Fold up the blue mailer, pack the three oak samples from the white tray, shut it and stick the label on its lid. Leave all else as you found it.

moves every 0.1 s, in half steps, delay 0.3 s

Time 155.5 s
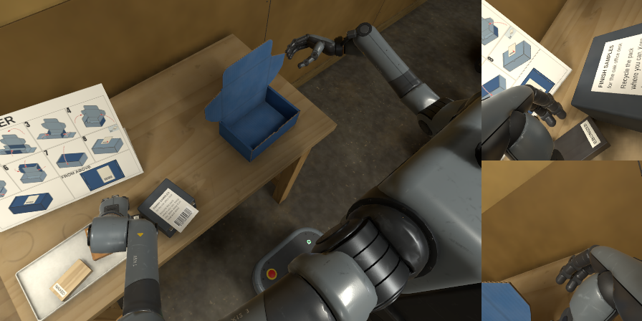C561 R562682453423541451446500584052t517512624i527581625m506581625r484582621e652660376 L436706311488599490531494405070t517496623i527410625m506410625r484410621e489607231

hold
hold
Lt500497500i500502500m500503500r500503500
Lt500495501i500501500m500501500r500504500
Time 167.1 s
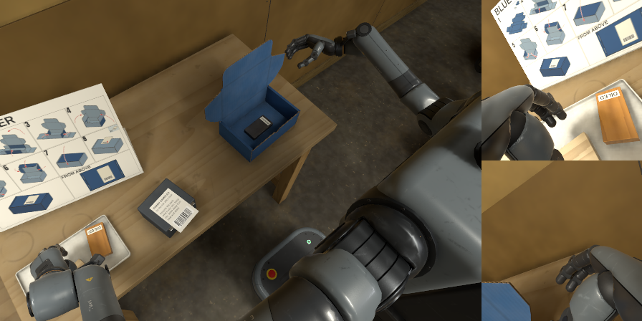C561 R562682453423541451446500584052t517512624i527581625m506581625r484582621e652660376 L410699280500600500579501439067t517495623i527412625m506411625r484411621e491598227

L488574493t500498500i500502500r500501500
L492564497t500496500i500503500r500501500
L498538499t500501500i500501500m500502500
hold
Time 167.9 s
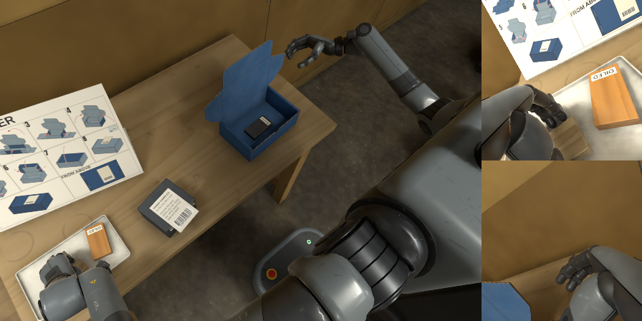C561 R562682453423541451446500584052t517512624i527581625m506581625r484582621e652660376 L408714278500600500580500440059t517490623i527415625m506414625r484414621e490612230

L500500500t501485499i499507500m500503500r500503500
Lt501477496i499513499m500507499
Lt502474494i499516498m500509499r501506500
Lt502477495r500504499
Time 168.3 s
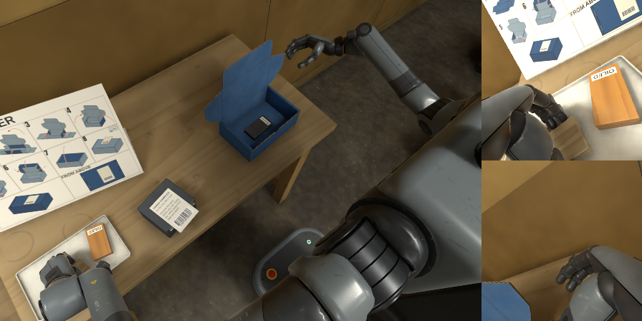C561 R562682453423541451446500584052t517512624i527581625m506581625r484582621e652660376 L408714278500600500580500440054t517487623i527417625m506416624r484417621e490612229

Lt503476494i499517497m500507499r500505499
Lt503474493i499518497
L500502500t503475494i499516498
Lt503477495
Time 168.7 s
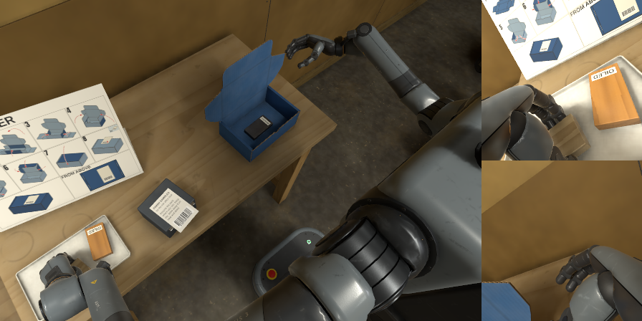C561 R562682453423541451446500584052t517512624i527581625m506581625r484582621e652660376 L408714278500600500580501440044t517481623i527420625m506419624r484420621e490612230

L500496500t503478495i499515498m500506499
L500472500t503479495i499514498m500505499r500503500
L498442499500500500500t502481496i499513498
L501428498m500504499
L503430500t502482496i499512498
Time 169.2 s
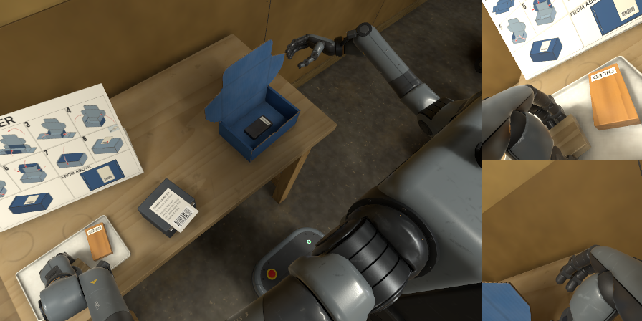C561 R562682453423541451446500584052t517512624i527581625m506581625r484582621e652660376 L408713278500600500580500440044t517481623i527420625m506420624r484420621e490612230

L503458500
hold
L499500502
Lt502480496i499513498
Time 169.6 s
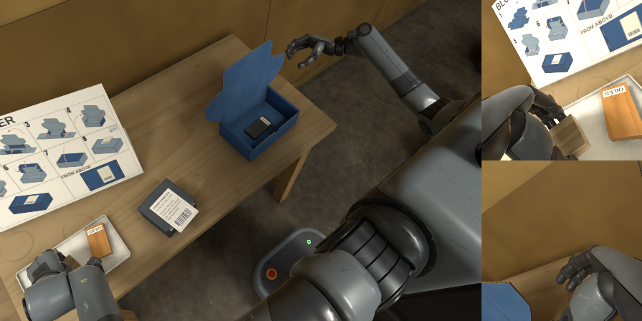C561 R562682453423541451446500584052t517512624i527581625m506581625r484582621e652660376 L408699278499600500580501440045t517481623i527420625m506420624r484420621e490601227

hold
hold
L530488527
L560480554e518490476
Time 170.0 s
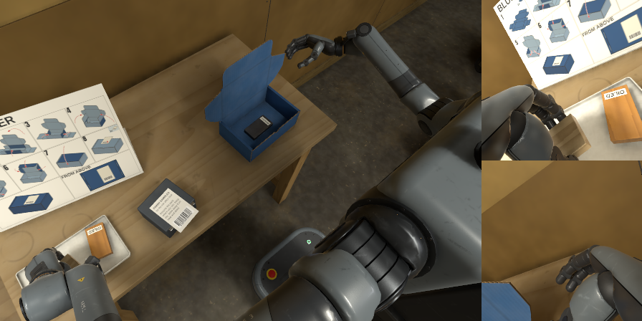C561 R562682453423541451446500584052t517512624i527581625m506581625r484582621e652660376 L408699278500600500580500440045t517481623i527420624m506420624r484420621e490599227

L580476570
L587474574
L592470582
L592472582
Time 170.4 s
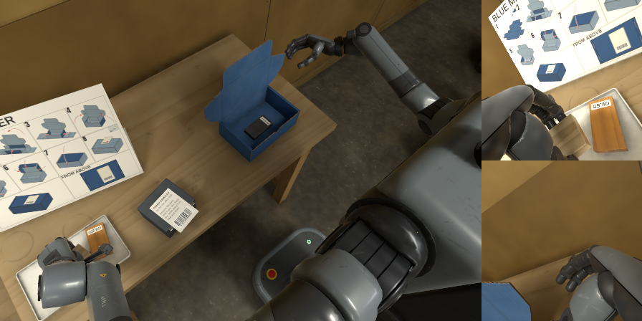C561 R562682453423541451446500584052t517512624i527581625m506581625r484582621e652660376 L416696285500600500580500440045t517481623i527420624m506420624r484420621e492597225

L590474580
L592476582
L592482582
L592488582
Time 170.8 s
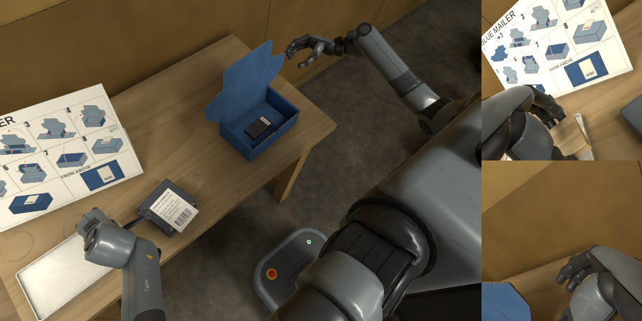C561 R562682453423541451446500584052t517512624i527581625m506581625r484582621e652660376 L435690303500600500580500440045t517481623i527420624m506420624r484420621e495597221

L592496582
L592498584e489580536
L592498584e487582548
L593498583e491586560
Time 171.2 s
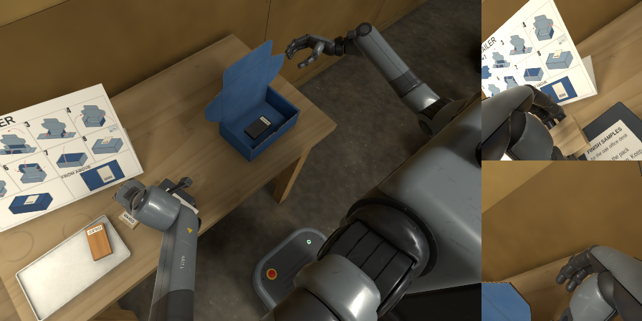C561 R562682453423541451446500584052t517512624i527581625m506581625r484582621e652660376 L455687321500600500580500440045t517481623i527420624m506420624r484420621e495606222

L593498583e495586571
L592496582e498580580
L593496583500502500500e501574590
L593498583500504500500e507568596
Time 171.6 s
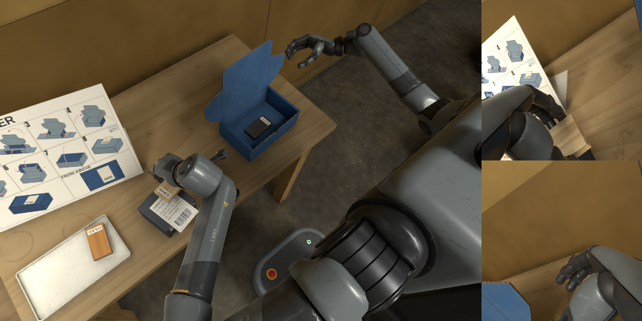C561 R562682453423541451446500584052t517512624i527581625m506581625r484582621e652660376 L475687339500600500580500440045t517481623i527420624m506420624r484420621e493625232

L592498582500506500500e511556597
L593500583501508498500e516548601
L592500582501510498500e520538601
L592500582500512500500e526532600
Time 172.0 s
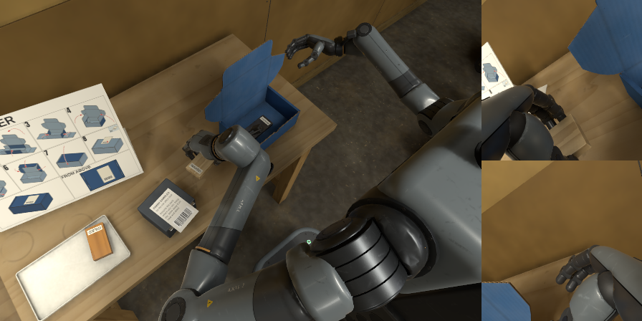C561 R562682453423541451446500584052t517512624i527581625m506581625r484582621e652660376 L495686357500600500579500439045t517481623i527420624m506420624r484420621e493641251

L584502581500510500500e530522598
L577506581501508498500e533516594
L570510581501506498500e537510589
L565512577500506500500e539504585
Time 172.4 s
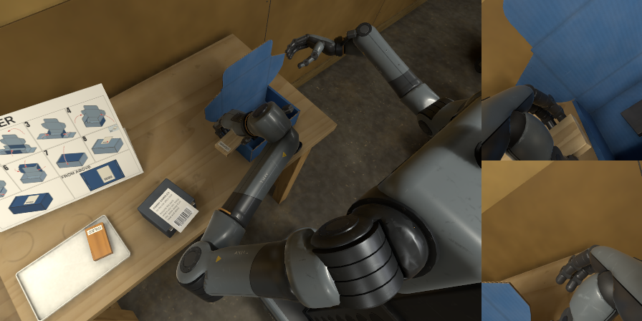C561 R562682453423541451446500584052t517512624i527581625m506581625r484582621e652660376 L515686375500600500574500433045t517481623i527420624m506420624r484420621e497650273

L564512579502506501500e542498582
L564512579503506500500e546494580
L550508561
L523504529
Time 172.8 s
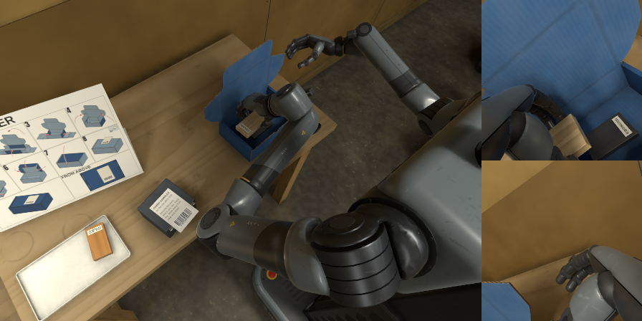C561 R562682453423541451446500584052t517512624i527581625m506581625r484582621e652660376 L530689392500600499571500430045t517481623i527420624m506420624r484420621e505652293

hold
hold
hold
hold
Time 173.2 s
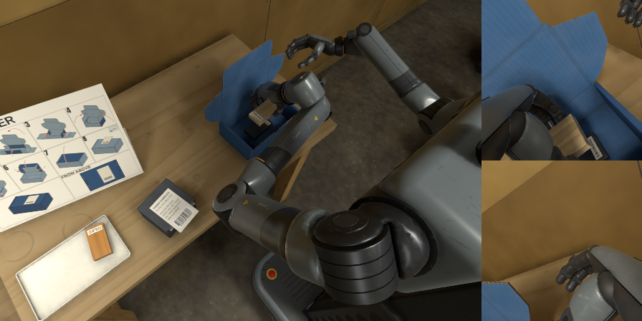C561 R562683453423541451446501584052t517512624i527581625m506581625r484582621e652660376 L538690403500600500570500428045t517481623i527420624m506420624r484420621e513651305

L498532503
L495564506
L495576506
L494570505
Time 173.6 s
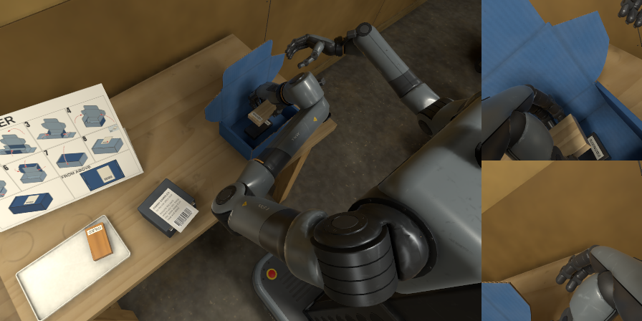C561 R562682453423541451446500584052t517512624i527581625m506581625r484582621e652660376 L538691403500600501570500428045t517481623i527420624m506420624r484420621e512651305

L498556503e507504500
L499542502500500500500t501485497i500509499m500503499r500502500
L499522502t500495499i500503500m500501500r500501500
Lt500501500i500499500m500499500r500499500
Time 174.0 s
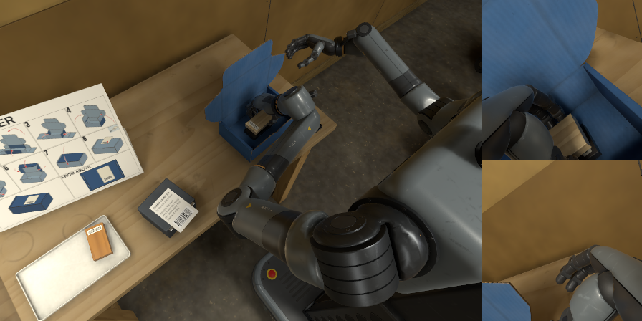C561 R562682453423541451446500584052t517512624i527581625m506581625r484582621e652660376 L536707404500600500570500428045t517481623i527420624m506420624r484420621e515654304

Lt500501500i500499500m500499500r500499500
L500500497t500501500i500498500m500498500r500498500
Lt500502500i500498500m500497500r500497500
Lt500507500i501495500m500494500r499494500
Lt500510500i501493500m500494500r499494500
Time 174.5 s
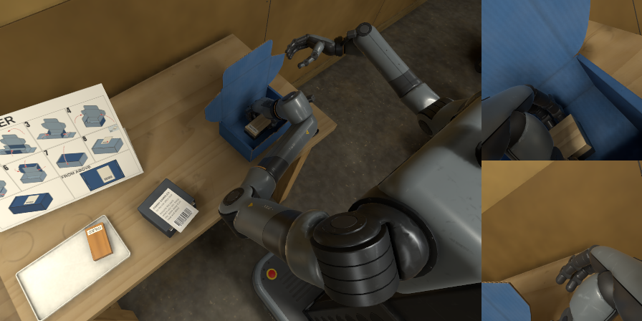C561 R562682453423541451446500584052t517512624i527581625m506581625r484582621e652660376 L537711404500600500570500428048t517483623i527419625m506418624r484419621e516654304

Li500496500m500497500r500497500
Li500499500r500499500
Li500501500m500501500
hold
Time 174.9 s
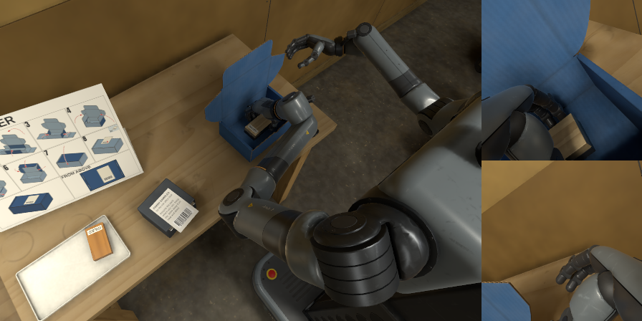C561 R562682453423541451446500584052t517512624i527581625m506581625r484582621e652660376 L537711404500600500570500428060t517489623i527413625m506413624r484414621e516654304

L500492500t500502500i500499500m500499500r500498500
L502456497i500499500
L504418491
L496408478500496500500
L484416461500492500500e471492482
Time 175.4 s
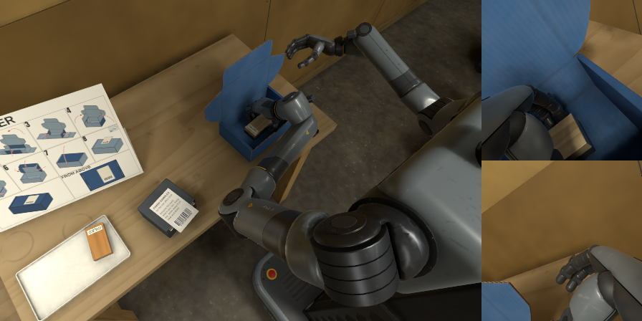C561 R562682453423541451446500584052t517512624i527581625m506581625r484582621e652660376 L537710404500600500570500428065t517494623i527412625m506413624r484412621e516654304

L460442439500482500500e467500461
L439464421500472500500e470508443
L424482407497462500500e475512430
L419488404497458500500e481512427
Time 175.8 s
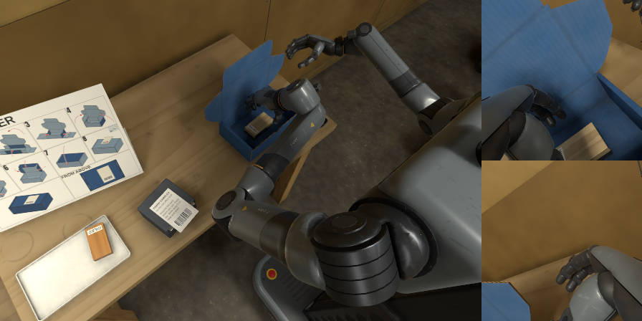C561 R562682453423541451446500584052t517512624i527581625m506581625r484582621e652660376 L535693400500600501572500430067t517495623i527411625m506411624r484411621e511653301

L417494410498452499500e488512432
L418498416500448500500e495510439
L416502419499446502500e500508446
L414502420497444500500e503508452
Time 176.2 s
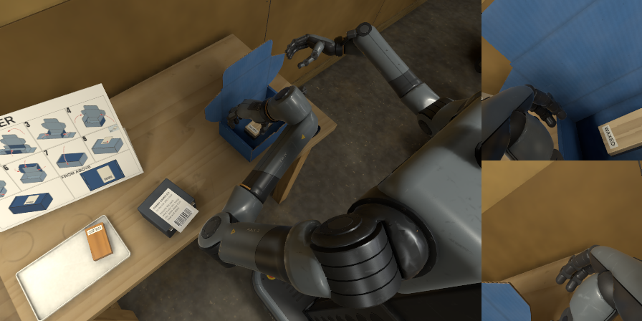C561 R562682453423541451446500584052t517512624i527581625m506581625r484582621e652660376 L520687381500600501587500451067t517495623i527411625m506411624r484411621e506655287

L412502421497444500500e501506454
L409502421499450502500e500502453
L407502424500462500500e493492445
L403502427500474500500e486484441
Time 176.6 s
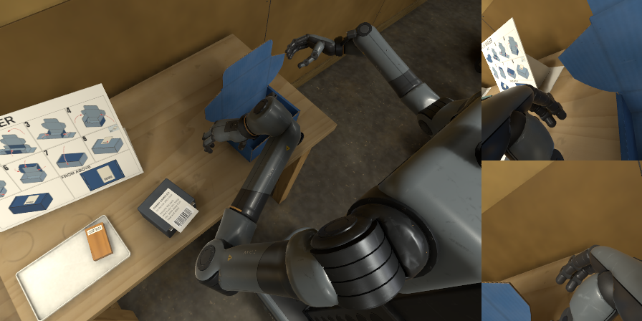C561 R562682453423541451446500584052t517512624i527581625m506581625r484582621e652660376 L503687364500600501599500488067t517495623i527411625m506411624r484411621e505657274

L398500426499480502500e484478437
L395498426499484502500e486476438
L395498426499486502500e488474442
L397500427499488502500e489472447
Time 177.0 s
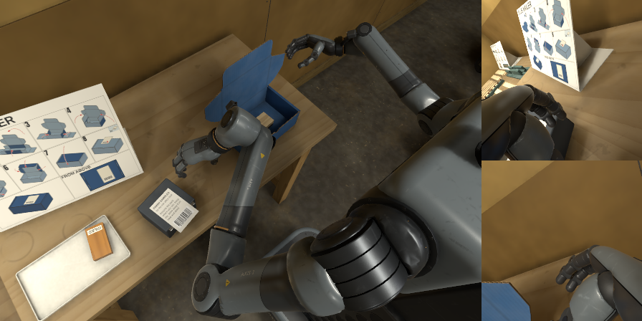C561 R562682453423541451446500584052t517512624i527581625m506581625r484582621e652660376 L483687347501600501599499517067t517495623i527411625m506411624r484411621e504655262

L397500430500488500500e490472453
L397500427500486500500e489472460
L397500427499486502500e490474466
L399502431499488502500e492476474
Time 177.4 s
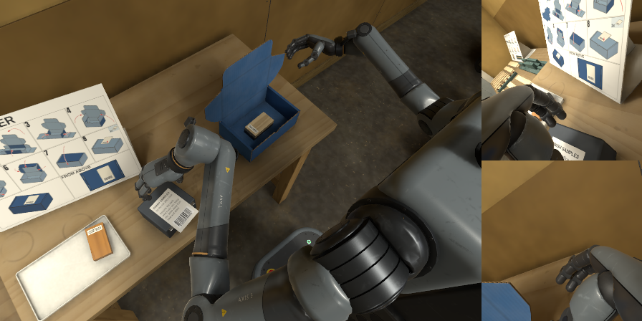C561 R562682453423541451446500584052t517512624i527581625m506581625r484582621e652660376 L460687331500600500596500527067t517495623i527411625m506411624r484411621e501650250

L399512431500486500500e491480481
L406526436502486501500e493486490
L412548438500488503500e496494499
L423562446499490502500e497500508
